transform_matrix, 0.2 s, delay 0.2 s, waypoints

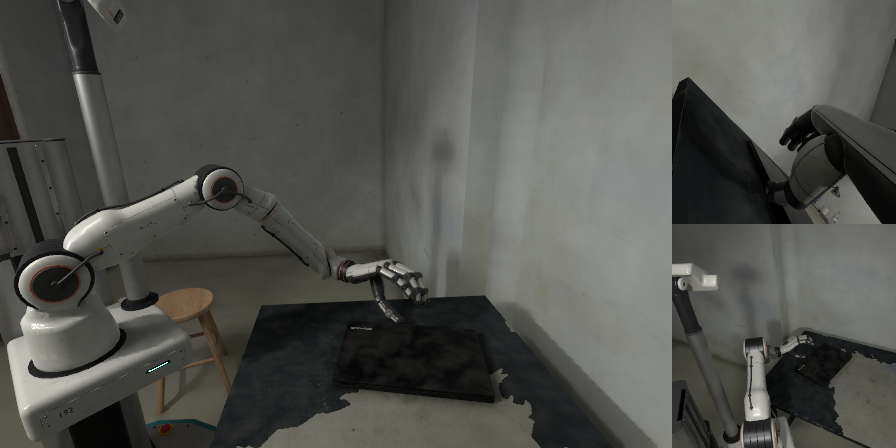R 448 658 60, 80 -10 -59, 59 30 75, 73, tips 21 19 176, 30 113 178, 6 113 178, -18 114 173, -39 117 155. Camera 902 -56 562, -68 67 -30, 71 70 -4
matrix: -0.106 0.592 0.799 0.448 0.948 0.303 -0.099 0.658 -0.300 0.747 -0.593 0.060; gripper: 0.073; thumb: 0.021 0.019 0.176; index: 0.030 0.113 0.178; middle: 0.006 0.113 0.178; ring: -0.018 0.114 0.173; little: -0.039 0.117 0.155

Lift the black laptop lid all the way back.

matrix: -0.113 0.597 0.794 0.453 0.950 0.299 -0.090 0.652 -0.291 0.744 -0.601 0.066; thumb: 0.021 0.020 0.177; ring: -0.018 0.115 0.173
